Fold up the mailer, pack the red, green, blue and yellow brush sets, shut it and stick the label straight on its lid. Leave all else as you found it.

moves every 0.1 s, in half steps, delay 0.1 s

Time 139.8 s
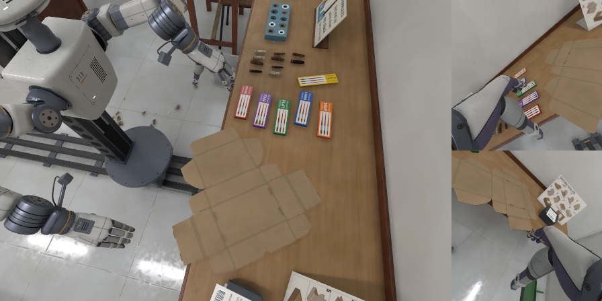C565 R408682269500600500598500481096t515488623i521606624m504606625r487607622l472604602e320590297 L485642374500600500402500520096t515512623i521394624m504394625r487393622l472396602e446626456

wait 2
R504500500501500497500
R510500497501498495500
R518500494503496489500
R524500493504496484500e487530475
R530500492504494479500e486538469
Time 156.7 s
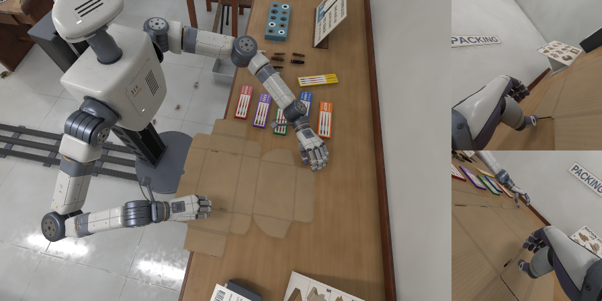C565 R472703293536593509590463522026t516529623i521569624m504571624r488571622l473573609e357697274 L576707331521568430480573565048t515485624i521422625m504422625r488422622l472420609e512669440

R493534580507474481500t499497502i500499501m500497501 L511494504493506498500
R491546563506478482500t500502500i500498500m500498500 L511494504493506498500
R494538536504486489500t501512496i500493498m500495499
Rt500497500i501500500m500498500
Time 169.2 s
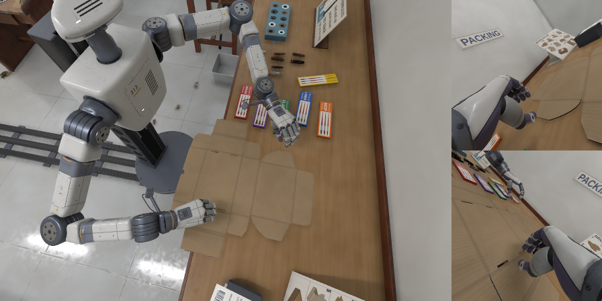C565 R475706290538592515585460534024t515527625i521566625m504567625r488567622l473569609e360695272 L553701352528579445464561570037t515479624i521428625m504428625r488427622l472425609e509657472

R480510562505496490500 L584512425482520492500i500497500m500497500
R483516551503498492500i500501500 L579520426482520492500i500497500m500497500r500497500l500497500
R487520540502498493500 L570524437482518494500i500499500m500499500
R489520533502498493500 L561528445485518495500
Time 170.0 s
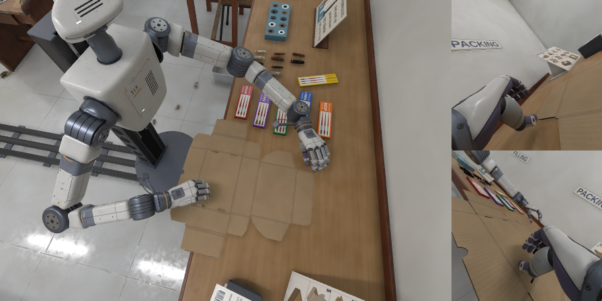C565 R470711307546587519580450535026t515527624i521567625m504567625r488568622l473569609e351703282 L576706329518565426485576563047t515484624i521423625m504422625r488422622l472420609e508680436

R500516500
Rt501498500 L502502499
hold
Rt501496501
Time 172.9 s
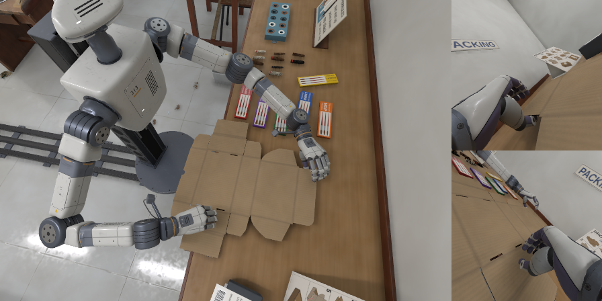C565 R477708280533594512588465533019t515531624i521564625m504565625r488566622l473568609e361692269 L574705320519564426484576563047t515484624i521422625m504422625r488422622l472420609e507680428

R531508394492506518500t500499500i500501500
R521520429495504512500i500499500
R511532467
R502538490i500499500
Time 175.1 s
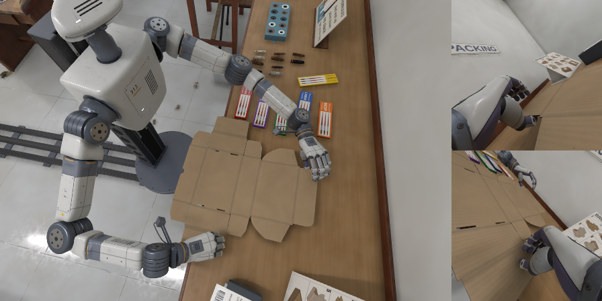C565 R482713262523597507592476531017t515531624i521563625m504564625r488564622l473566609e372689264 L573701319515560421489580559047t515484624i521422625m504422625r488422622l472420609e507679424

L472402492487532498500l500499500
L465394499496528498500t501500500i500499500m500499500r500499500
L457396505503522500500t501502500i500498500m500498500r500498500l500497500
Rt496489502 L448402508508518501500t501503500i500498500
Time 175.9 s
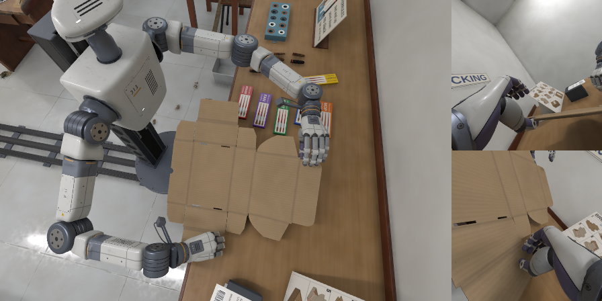C565 R482713262523597507592476531018t515531624i521563625m504564625r488564622l473566609e372689265 L555663320490559420507581559060t514492624i521417625m504417625r488417622l473414609e512661432

Rt495488502 L433450505513506500500t502505500i500495500m500495500r500495500l500498500e505458546
Re498508504 L433456505511504498500i500497500m500497500r500497500l500498500e504458544
L433456502511504498500t503504501i500495500m500495500r500495500l500495498
L433456502513504500500t504502501i500497500r500497500
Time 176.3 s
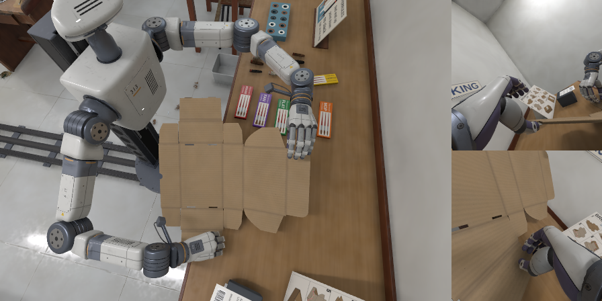C565 R482713262523597507592476531018t516530624i521563625m504564625r488564622l473566609e372689265 L542653322488566425511576565072t513499624i521412625m504412625r488412622l473411609e514652441

Rt494488502 L446464499510502499500t505500501l500497499
L470482499t505497501
Lt504496500
Lt504495500
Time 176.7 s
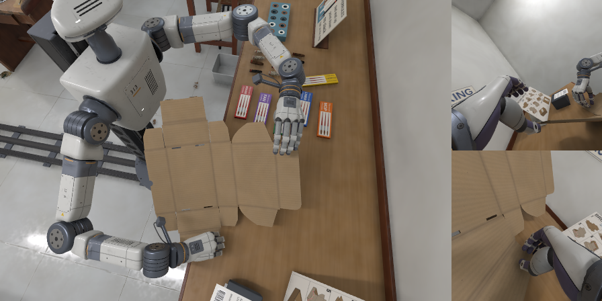C565 R482713262523597507592476531018t514530624i521563625m504564625r488564622l473566609e372689264 L532647323488569429513572568078t515502624i521410625m504409625r488409622l473407608e513642446

Lt503495500
L503504497t501497500r500503500l500503501
Rt497489502 L506518510497492503500t499494501i500503500m500502500r500506500l500506501
L512538526493484501500t499489501i500506500m500503500
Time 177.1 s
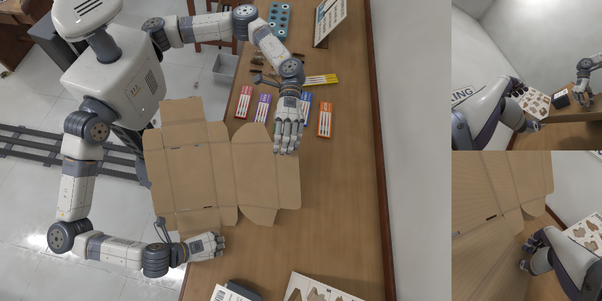C565 R482713262523597507592476531019t514530624i521563625m504564625r488564622l473566609e372689264 L533647323488569429512572568075t516499624i521410625m504409625r488411622l473409609e513643446

L516550539490480501500t501482500i500509500m500505499
L517554541489478502500t502484500m500504500
L516556537489480502500t502488499i500505500
L513558534489482502500t500508500i500497500l500499500
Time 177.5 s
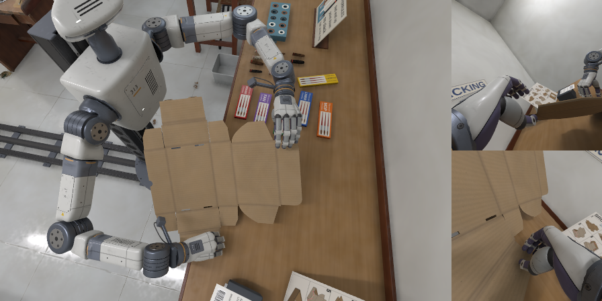C565 R482713262523597507592476531019t514530625i521563625m504564625r488564622l473566609e372689264 L536656331497564423503577564052t515483625i521419625m504414625r488415622l473413609e513650457

Rt497488501 L515560532490484501500t500513499
Rt498488501 L513560531490482501500i500498500m500502500r500501500l500501500
L516560528489482499500t500505499
L515562527489482499500t500500501i499500500m501500500r500503500l500504500
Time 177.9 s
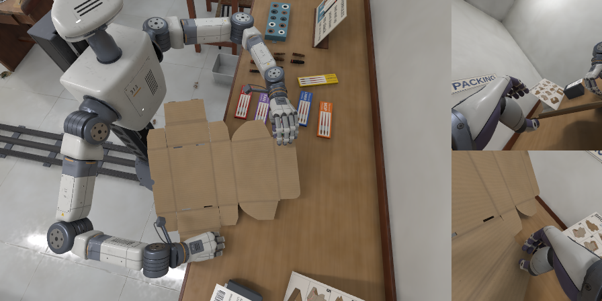C565 R482713262523597507592476531019t515530624i521563625m504564625r488564622l473566609e372689264 L538667337506558419495581558064t515495624i521416625m504416625r488415622l473413609e510663466

L514564525492484499500t500491501i500503500m500501500r500505500l500505500
L511562522496484498500t501482500i500507500m500503500
L509562519500482500500t501472497i500512499m500506499
L506564516503482500500t501474496i500511499m500506499
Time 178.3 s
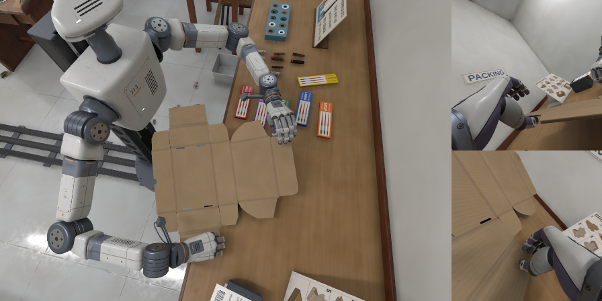C565 R482713262523597507592476531019t515530624i521563625m504564625r488564622l473566609e372689264 L541678343516554417490584553050t516484625i521421625m504418625r488420622l473419609e505678471

L506564516504482502500t499507500i500497500m500502500
L505566515504482502500i500495501m500501501r500502500l500501500
Rt498489501 L505566515504482502500t499520502
L502562511504484502500t500511500i500499500r500501500
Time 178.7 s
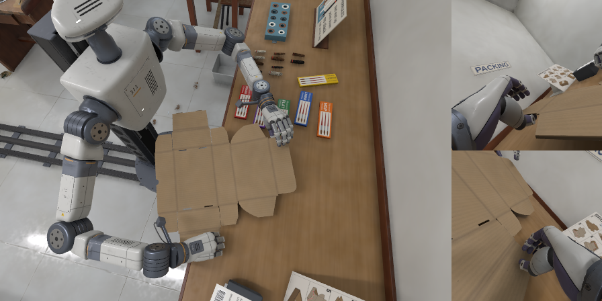C565 R482713262523597507592476531019t515530624i521563625m504564625r488564622l473566609e372689264 L542690347526556421483583553047t515484624i521423626m504422625r488421622l473419609e500686474

L502542506504490502500
Lt500501500
Rt499490502 Lt500498501
Lt500496501
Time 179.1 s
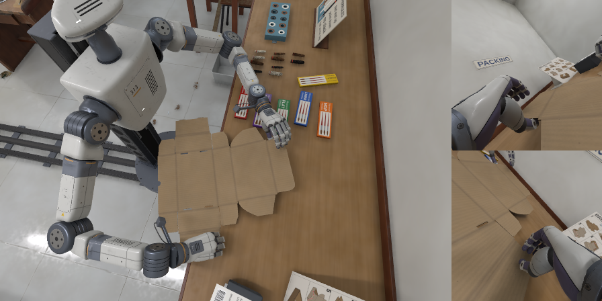C565 R482713262523597507592476531019t515530623i521563625m504564625r488564622l473566609e372689265 L542697348530557424479582553055t514492624i521422625m504422625r488422622l473420609e497691475

Lt501495500
Lt501494500
Rt499490503 Lt501494500
Lt501495500
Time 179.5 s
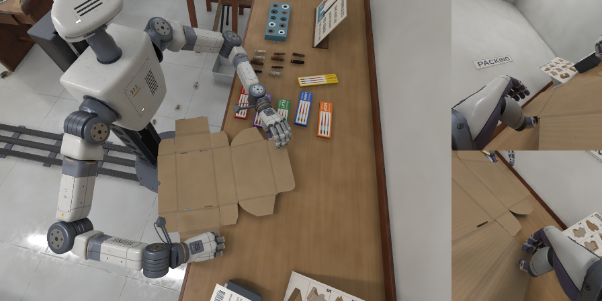C565 R482713262523597507592476531019t515530624i521563625m504564625r488564622l473566609e372689265 L542697348530557424479582553050t515487625i521422625m504422625r488422622l473420609e497691475

R500522500t499491502 L500502494
Lt501497500
hold
L502502496t501497499
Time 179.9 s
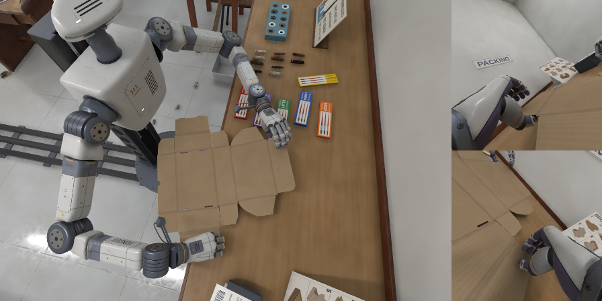C565 R482713262523597507592476531018t515531624i521563625m504564625r488564622l473566609e372689264 L542697348530557424479582553047t515484625i521422625m504422625r488422622l473420609e497691475

hold
Rt498490502 L502504496500498500500t500497500i500502500m500501500r500506500l500506500
Lt500493500i500504500m500502500
L502506499t501490499i500506499m500503499
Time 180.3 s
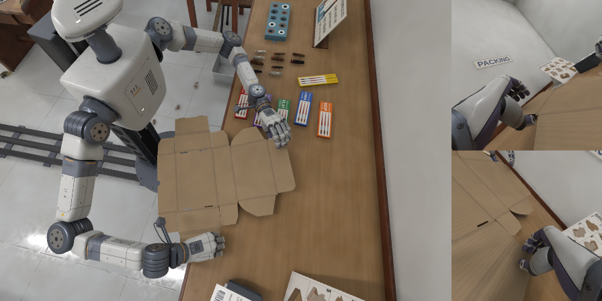C565 R482713262523597507592476531018t515531624i521563625m504564625r488564622l473566609e372689264 L542697348530557424479582553044t515482624i521423625m504423625r488425622l473423609e497691475

L502506499500498500500t501488498i500506499m500503499
L502508499t501494499i500502500
L503508497500496500500t500495499i500501500
L503506497t500501500i500499500
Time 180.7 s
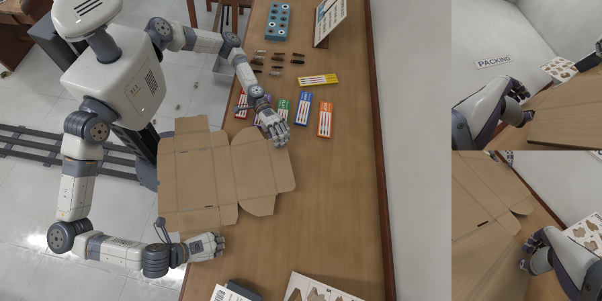C565 R482713262523597507592476531018t515531624i521563625m504564625r488564622l473566609e372689264 L542698349531557424478582553029t516472623i521429625m504426624r488428622l473425609e497692475

Rt499489502 L503506497t500498499i500501499
L500506497501498502500t500501500i500499500
L502508499t500498500i500501500
L502508499501496502500t500501500i500499500
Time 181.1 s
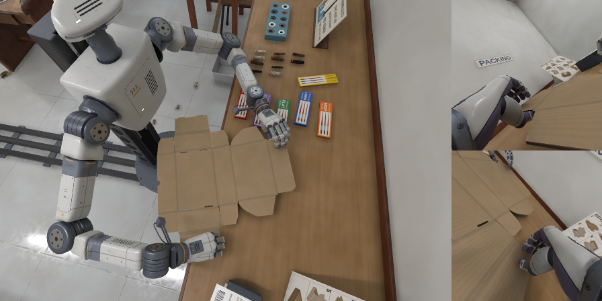C565 R482713262523597507592476531018t515531624i521563625m504564625r488564622l473566609e372689264 L542698349532557425477582553029t515471623i521429624m504426624r488428622l473425609e496693475

Rt498489502 Lt501498500i500501500
L502506496t500501500i500499500
L500506497500498500500t500498500i500501500
L502508499t500501500i500499500
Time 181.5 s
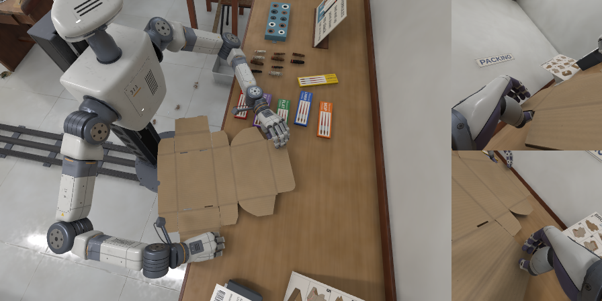C565 R482713262523597507592476531018t515531624i521563625m504564625r488564622l473566609e372689264 L542699349533558425476582552029t515472623i521429624m504426624r488428622l473425609e496693476

L502508499500498500500t501498500i500501500
L503506497500498500500t501501500i500499500
Rt498489501 L503506497t501498499i500501500
L503506497500498500500t500497499
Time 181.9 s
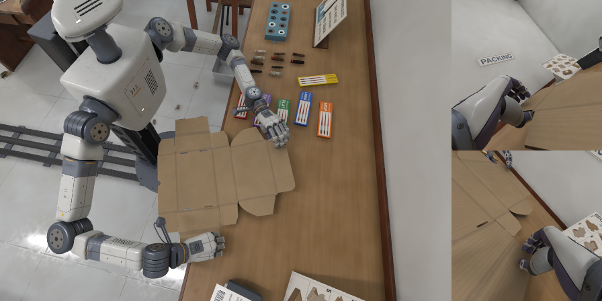C565 R482713262523597507592476531018t515531624i521563625m504564625r488564622l473566609e372689264 L542700349534557426476582552030t515472623i521429624m504426624r488428622l473425609e495695476

Lt501492499i500506500m500505500r500505500l500505500
L509502489502502499500
L527500476503508500500i500505499m500505499r500505500l500505500
L544502465501512502500t500495499i500504499m500505499r500504500l500505500
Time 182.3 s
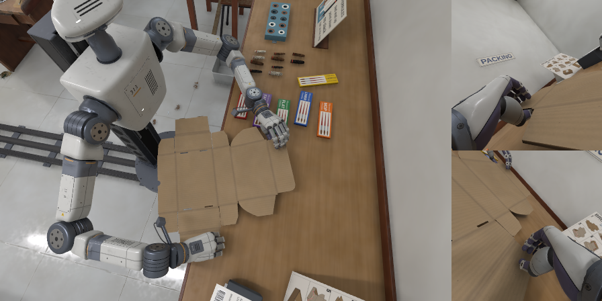C565 R482713262523597507592476531018t515530624i521563625m504564625r488564622l473566609e372689264 L543700349535557426476582552018t516465622i521434624m504430624r488432622l472430609e495696475

L551502461500514500500t500498500m500503500r500504500
L550504460500516500500t499500501i500501501
Rt499489502 L548500458500516500500t500499500
L547502457501516502500t500498499i500501500m500501500e519494436
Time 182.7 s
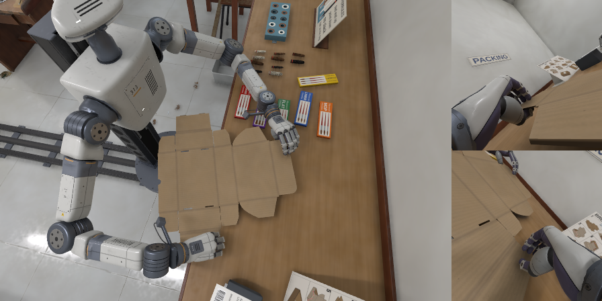C565 R482713262523597507592476531018t515531624i521563625m504564625r488564622l473566609e372689264 L551700342527557422482582554014t516464622i521437624m504434624r488436622l472434609e499694466

L546502455501516502500t500496499i500502499e517496430
L546504455500514500500t500495499i500504499m500504500r500503500l500503500e515492426
Rt500489503 L543504455500514500500e516486423
L542502453500514500500i500503499m500504499l500503500
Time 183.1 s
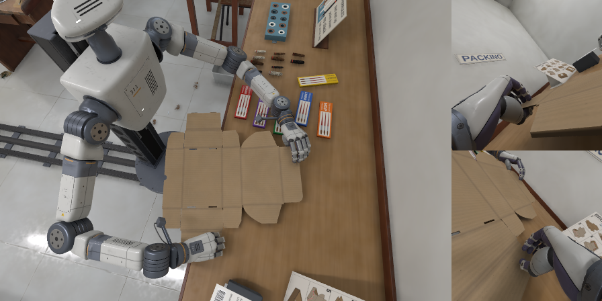C565 R482713262523597507592476531018t514531623i521563625m504564625r488564622l473566609e372689265 L560701333518557420487582556008t516460621i521439624m504435625r488438622l472436609e502693453

Rt501489503 L542502451503516500500t500497499i500503499m500504499r500502500l500502500
Rt501488502 L533502461503512500500l500502500
Rt502487502 L519502476i500502500
Lr500501500
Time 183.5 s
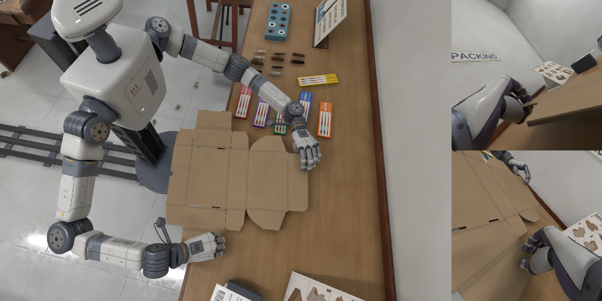C565 R482713262523597507592476531016t514532624i521563625m504564625r488564622l473566609e372689265 L566700326511557419492582557005t516459621i521441623m504437624r488440622l472439609e505688437

Rt502486502 L503502497500500500500t500497499i500502500
Ll500501500
Rt502486502 Lt500496499m500503499r500501500
Rt503485502 L500504497501498502500t501494498i500504499m500504499
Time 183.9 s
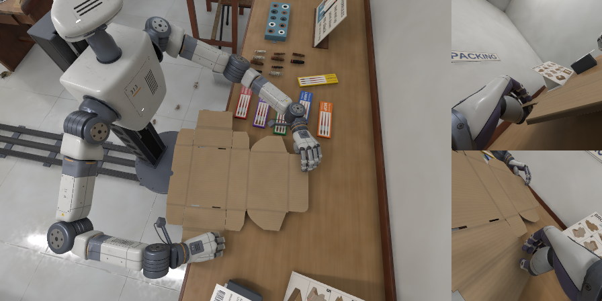C565 R482713262523597507592476531017t514532624i521563625m504564625r488564622l473566609e372689265 L566700325511557419493582557005t516459621i521441624m504438624r488441622l472439609e505688435

Rt503485503 L499504498501490502500t501491498i500505499
L496504498500482500500t501491497
Rt503485503 L492502497502478499500t501491497i499506498m500506498r500501500l500501500
R497518503t503482502i500503500m500502500r500502500l500502500 L492502497502478499500t501491497i499507498m500507498r500502500l500502500
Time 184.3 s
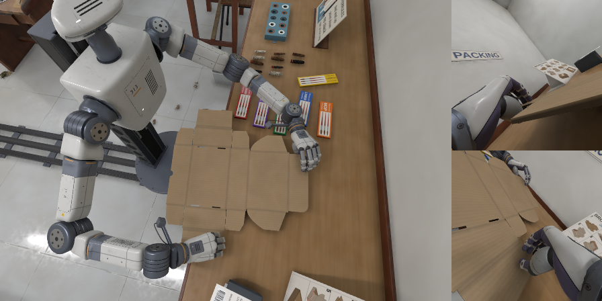C565 R482713262524597507592476531017t514531624i521563625m504564625r488564622l473566609e372689265 L566701326517557419488582556003t516458621i521442624m504438625r488442622l472440609e505689438

R491496505t504481502 Lt502491497
R482474507501502502500t504478502i500505500m500504500r500505500l500504500 L497504497501492502500t502490497
R462468514502504499500t503481501 L500500497t503489496i500507498r500501500l500501500
R444474524502506499500t499498499i500505500m500505500r500505500l500505500e437478507
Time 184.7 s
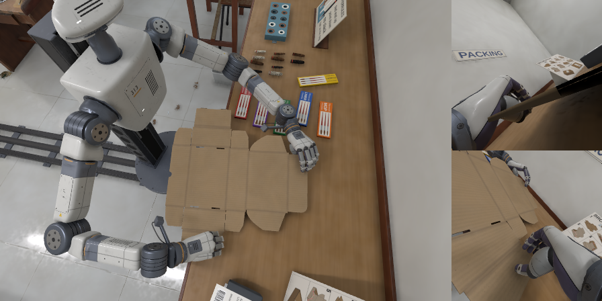C565 R480711262523597507592476530039t518513626i521568625m504567625r488568622l473570609e371688264 L565701325523557421484582555002t515458622i521443624m504440625r488444622l472442609e504692442

R431484530500506500500t497509499e426490519 L498498501500500500500
R430490532500506500500t497509499i500504500m500505500r500504500l500505500 L500500500
R428494530500506500500i500503500
R430498529501506502500t500500499i500503500m500504500r500503500l500504500
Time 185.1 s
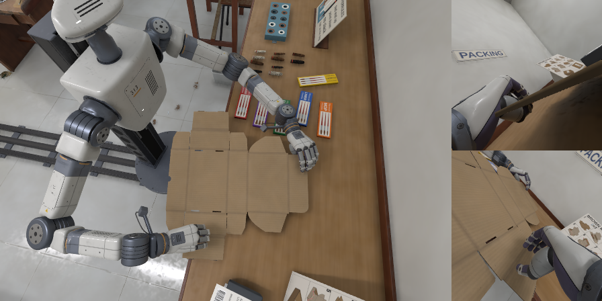C565 R468707268524597506593476526039t515519625i521572625m504573625r488573622l473575609e358686267 L565701325523557421484582555002t516458622i521443625m504440625r488444622l472442609e504692442

R440512523m500502500
R458528518501504502500t500499500
R478544511
R495544507
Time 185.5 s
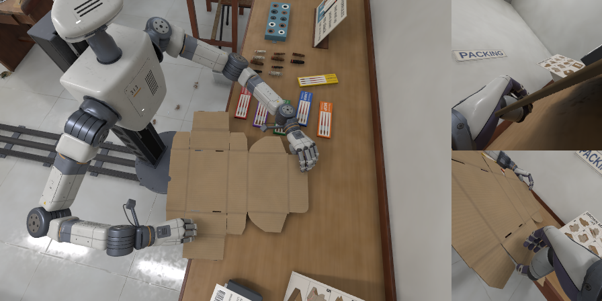C565 R457710272523597506594476523042t515518624i521575625m504575625r488575622l473578609e348693276 L565701325523557421484582555002t516458622i521443625m504440625r488444622l472442609e504692442

R511530509
R517514514 L502500499
R517502514 L508500493
R512502511 L514500485500502500500t502488496i499508497m500506498r500501500l500501500
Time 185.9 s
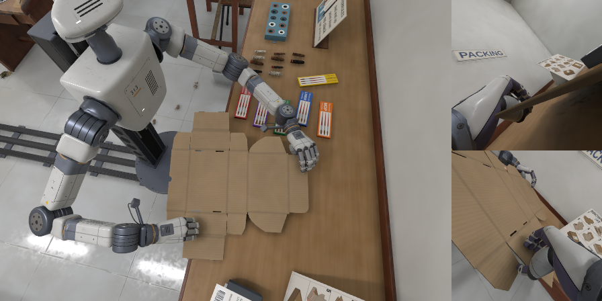C565 R459715274523597506594476523042t515518625i521574625m504575625r488575622l473578609e347695278 L565701325523557421484582555002t516458622i521443625m504440625r488444622l472442609e504692442

R509502508 L519500479
R508502506 L520500477503502500500
R508500506i500501501 L519500479503502500500
R508500506 L520502480i500509497m501507497r500501500l500501500
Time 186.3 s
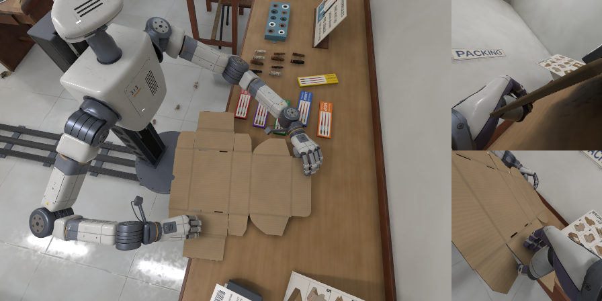C565 R461715276523597506594476523042t515518625i521575625m504575625r488575622l473578609e349694277 L569701321522557421485582555002t515458622i520443625m504440625r488445622l472443609e504690436

R508500506 L520500480500502500500
R510500505i501500500 L519500479
R510500505 L517500477
R508500506 L519500479503500500500
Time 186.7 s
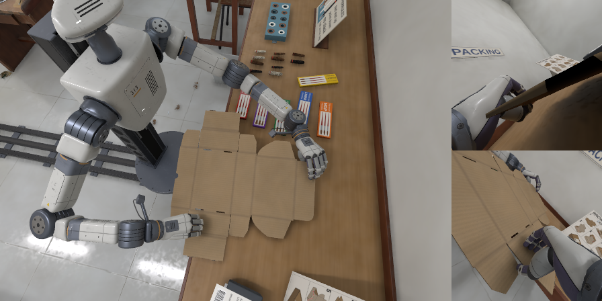C565 R462715277523597506594476523042t515518625i521575626m504575625r488575622l473578609e350694276 L572701318520557420486582555001t516458622i521443625m504440625r488446622l472444609e504687427

R508500506 L519500479503502500500
R507500505 L516500481
R505500503 L510502487500500500500
R501500502
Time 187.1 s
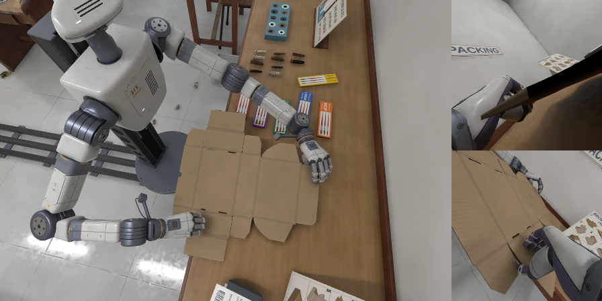C565 R464715278523597506594476523042t515518625i521575626m504575625r488575622l473578609e351693275 L575701314519557420487582556001t516458622i521443625m504440625r488446622l472444609e503683417

Ri500500499
Ri499500499
hold
hold
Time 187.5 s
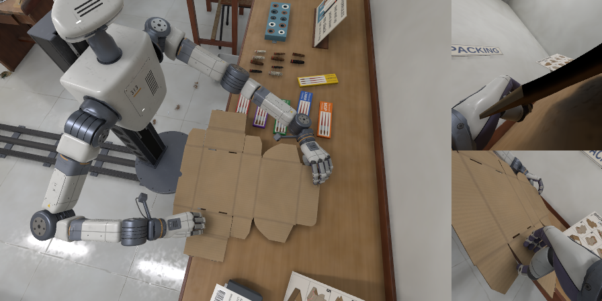C565 R464715278523597506594476523042t515518625i521575625m504575625r488575622l473578609e351693274 L575701313519557420487582556001t516458622i521443625m504441625r488446622l472444609e503682415

Ri500500501 Lt503487495
L501500502
L501500504
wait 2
L500500497
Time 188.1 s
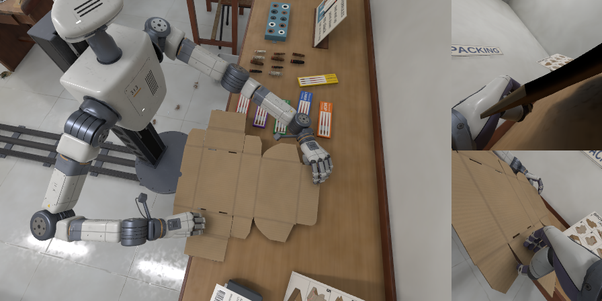C565 R464715278523597506594476523042t515518625i521576626m504575625r488575622l473578609e351693274 L575701314519557420487582556001t516458622i521443625m504441625r488446622l472444609e503682416

Ri501499499
R498490501t500505499i500496499m500499499r500498500l500497500 L500500500t503489496
R494472502t501511498i500493499m500497499 L498498504500500500500t503490496i499508497
R494458502500500497500t502521496i499489499m500495499r500496500l500495500 L498498510t501495498i500504499m500503499
R498454507499500493500t503529490i499485496m500491498 L496498511497500500500t500499500i501500500m500499500
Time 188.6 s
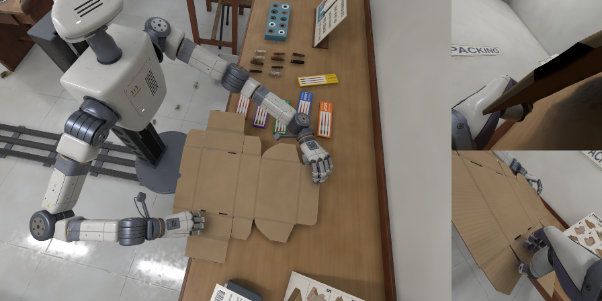C565 R463712278523597506594476523031t516526623i521570625m504573625r488573622l473575609e351693274 L575700314519557420487582555001t516458622i521443625m504441625r488446622l472444609e503682417

R507462515500500484500t499497502i500499501m500497501r500496500l500496500 L498498513t500502500i500498500m500497500r500498500l500498500
R520474523500502476500t498490503m500502501r500497500 L498496510t500502500i500498500r500497500l500497500
R530488529501504467500t499494503i501501501m500501501r500496500l500496500 L498496510500502500500t500501500r500498500l500498500
R537494534501504462500t500497501i500501500 L496498511499502498500t500502500i500498500m500498500r500497500l500497500
